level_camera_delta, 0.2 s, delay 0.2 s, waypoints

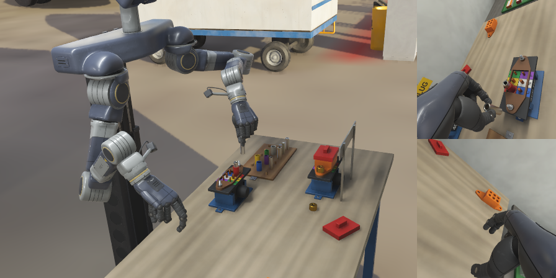R -156 661 980, 0 100 0, 88 0 -47, 69, tips 15 5 125, 24 88 126, 6 89 126, -10 40 66, -21 39 60. L 75 637 1417, 1 100 0, -29 0 96, 4, tips 15 -32 124, 17 -57 125, 7 -45 63, -10 -42 56, -22 -42 51. Base. Camera 1668, -3 40 92, 100 7 0

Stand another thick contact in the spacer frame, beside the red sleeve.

R500500500500500500502t500500500i500500500m500500500r500500500l500500500 L454509451500500500496t501490497i501510497m500500500r501501501l500500500 B500500500
